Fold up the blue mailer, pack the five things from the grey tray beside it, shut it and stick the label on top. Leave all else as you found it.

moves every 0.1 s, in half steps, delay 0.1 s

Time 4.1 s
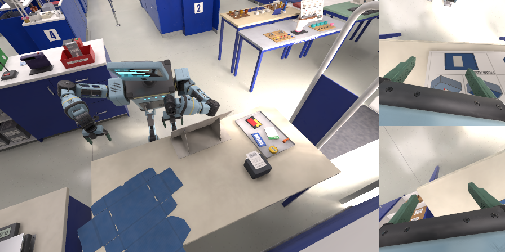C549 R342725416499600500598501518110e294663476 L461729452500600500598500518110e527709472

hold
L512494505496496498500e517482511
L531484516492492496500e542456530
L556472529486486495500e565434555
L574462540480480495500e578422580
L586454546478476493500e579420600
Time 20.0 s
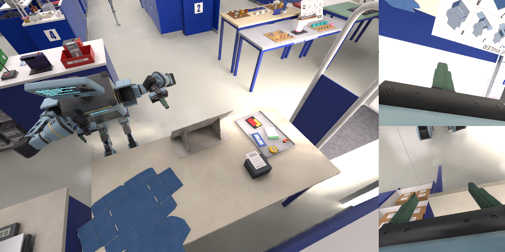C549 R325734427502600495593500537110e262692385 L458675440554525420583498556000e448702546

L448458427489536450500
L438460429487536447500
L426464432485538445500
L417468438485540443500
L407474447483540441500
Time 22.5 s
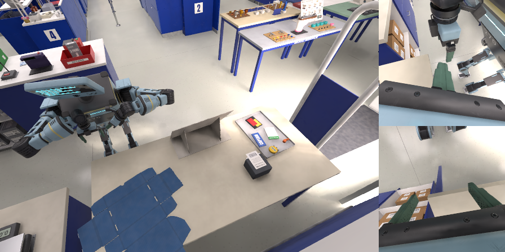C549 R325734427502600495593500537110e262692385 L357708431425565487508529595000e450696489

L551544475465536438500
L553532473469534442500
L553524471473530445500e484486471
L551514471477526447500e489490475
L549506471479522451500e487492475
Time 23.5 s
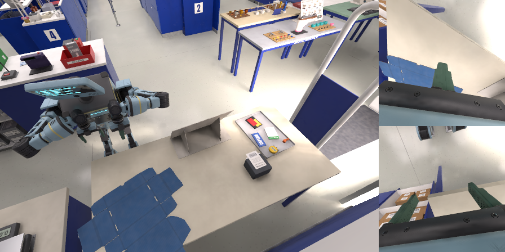C549 R325734427502600495593500537110e262692385 L383719418501595469581517556000e443690475

L523488487495506476500e493496488
L518488491495504480500e493494490
L514490493495504484500e496494494
L510494495497504490500e498500496
Le498498498
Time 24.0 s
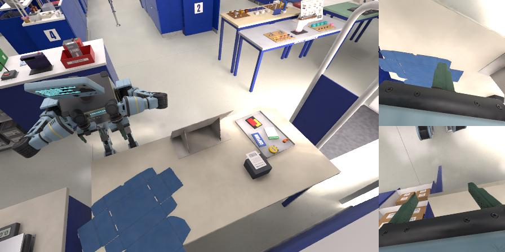C549 R324734427502600495593500537110e262691385 L389716415519591464586502550000e441689472

L502500498500500498500
hold
hold
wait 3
L500500502
hold
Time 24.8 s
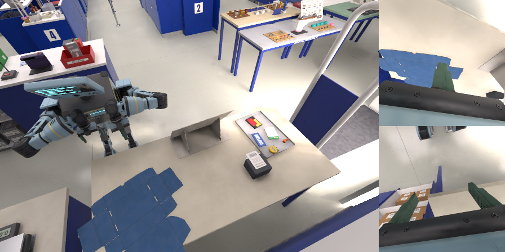C549 R325734427502600495593500537110e262691385 L390715414521591464587500550000e441689472

hold
hold
R500522502500500500460 L503510476500498500540e498492498
R502542502500500500460 L505522448498498500540e489490489
R502546502500500500460 L508534421498496498540
R500540502500500500460 L511540403498494498540
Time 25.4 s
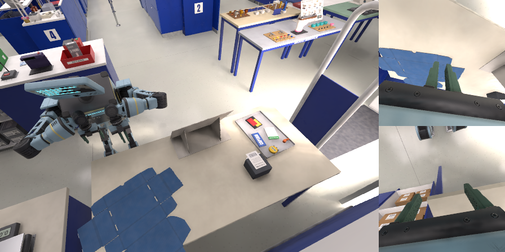C549 R325738428502600495593500537086e262694385 L391718409521591463586500551022e440688471

R500524502500500500460 L513546395498494498540
R500508502500500500460 L512546393496496498540
R500500500500500500460 L512546393496496498540
R500500500500500500472 L512546393496494498530
L512546391496494498500
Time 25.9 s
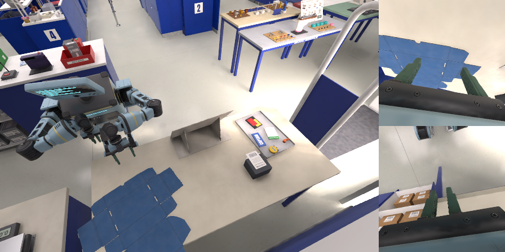C549 R325744428502600495593500537014e263698385 L395729381525590463583500555094e431694457

L512548391496496498500
L514550393496496498500
L517556399496494498500
L526566413
L532576430
